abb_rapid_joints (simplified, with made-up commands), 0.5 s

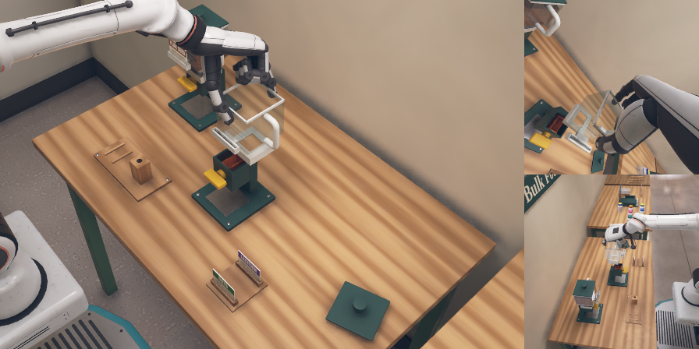R joints 4 -5 102 -39 50 -14, 620 -123 314, 3 -44 -90, 100 1 2, 63, tips 22 11 177, 21 126 178, 9 64 89, -15 61 79, -31 59 72. Torso joints 382. Base. Camera 14 -848 1169, 44 49 -75, 76 -65 1
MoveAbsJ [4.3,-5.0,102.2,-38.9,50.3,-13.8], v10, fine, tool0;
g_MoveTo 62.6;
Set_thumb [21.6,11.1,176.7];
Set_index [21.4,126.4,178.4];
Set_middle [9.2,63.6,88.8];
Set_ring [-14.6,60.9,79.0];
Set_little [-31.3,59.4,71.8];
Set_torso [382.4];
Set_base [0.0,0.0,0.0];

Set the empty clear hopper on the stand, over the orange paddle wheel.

MoveAbsJ [1.0,-9.9,109.7,-41.3,49.8,-9.4], v100, fine, tool0;
g_MoveTo 47.6;
Set_thumb [22.3,31.4,175.4];
Set_index [22.4,105.7,178.4];
Set_middle [9.2,63.6,88.7];
Set_ring [-15.0,61.4,78.6];
Set_little [-30.6,59.3,71.8];
